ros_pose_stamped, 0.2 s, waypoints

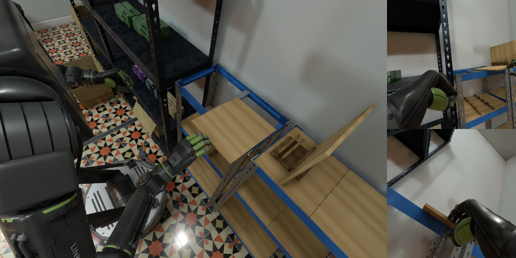R 367 -241 298, 94 0 -34, 34 1 94, 26, tips 15 26 124, 21 67 125, 4 68 125, -12 68 121, -28 69 109. L 281 153 286, 45 -67 -59, -79 1 -61, 0, tips 14 -42 123, 21 -51 125, 4 -49 125, -12 -51 122, -28 -53 110. Base. Camera 139 -453 828, 37 42 -83, 80 -60 5
right_pose: {position: {x: 0.3670, y: -0.2414, z: 0.2984}, orientation: {x: 0.578, y: 0.581, z: 0.403, w: 0.407}}
right_gripper: {position: 0.0259}
right_thumb: {thumb_x: 0.0152, thumb_y: 0.0263, thumb_z: 0.1241}
right_index: {index_x: 0.0210, index_y: 0.0667, index_z: 0.1248}
right_middle: {middle_x: 0.0042, middle_y: 0.0678, middle_z: 0.1251}
right_ring: {ring_x: -0.0124, ring_y: 0.0679, ring_z: 0.1213}
right_little: {little_x: -0.0279, little_y: 0.0693, little_z: 0.1088}
left_pose: {position: {x: 0.2806, y: 0.1529, z: 0.2863}, orientation: {x: 0.539, y: -0.709, z: 0.453, w: 0.029}}
left_gripper: {position: 0.0000}
left_thumb: {thumb_x: 0.0142, thumb_y: -0.0420, thumb_z: 0.1232}
left_index: {index_x: 0.0215, index_y: -0.0514, index_z: 0.1254}
left_middle: {middle_x: 0.0043, middle_y: -0.0493, middle_z: 0.1250}
left_ring: {ring_x: -0.0123, ring_y: -0.0509, ring_z: 0.1217}
left_little: {little_x: -0.0276, little_y: -0.0528, little_z: 0.1096}
base: {forward: 0.0000, left: 0.0000, turn_left: 0.000}

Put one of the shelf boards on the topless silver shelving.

right_pose: {position: {x: 0.3900, y: -0.2412, z: 0.2977}, orientation: {x: 0.578, y: 0.581, z: 0.403, w: 0.407}}
right_gripper: {position: 0.0264}
right_thumb: {thumb_x: 0.0156, thumb_y: 0.0264, thumb_z: 0.1238}
right_index: {index_x: 0.0210, index_y: 0.0677, index_z: 0.1258}
right_ring: {ring_x: -0.0124, ring_y: 0.0680, ring_z: 0.1213}
left_pose: {position: {x: 0.2810, y: 0.1528, z: 0.2862}, orientation: {x: 0.540, y: -0.709, z: 0.452, w: 0.030}}
left_thumb: {thumb_x: 0.0145, thumb_y: -0.0440, thumb_z: 0.1224}
left_index: {index_x: 0.0207, index_y: -0.0483, index_z: 0.1246}
left_middle: {middle_x: 0.0044, middle_y: -0.0488, middle_z: 0.1248}
left_ring: {ring_x: -0.0123, ring_y: -0.0514, ring_z: 0.1217}
base: {forward: 0.0002, left: 0.0000, turn_left: 0.000}
